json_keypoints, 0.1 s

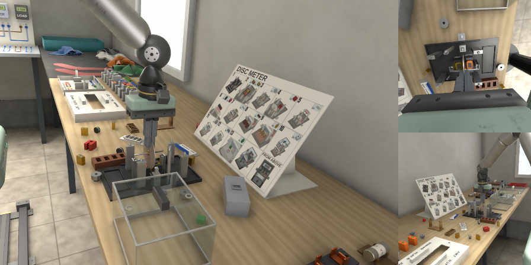R 473 -207 102, -1 0 -100, -100 0 1, 0. Base. Camera 229 -834 414, 49 79 -38, 87 -49 10
{"arm": {"points": [473.8, -206.8, 221.8, 483.1, -206.9, 101.8, 462.8, -206.8, 101.9]}, "base": [0.0, 0.0, 0.000]}

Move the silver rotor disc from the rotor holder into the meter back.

{"arm": {"points": [473.6, -206.7, 216.8, 483.1, -206.9, 96.8, 462.8, -206.8, 96.9]}, "base": [0.0, -0.1, 0.000]}
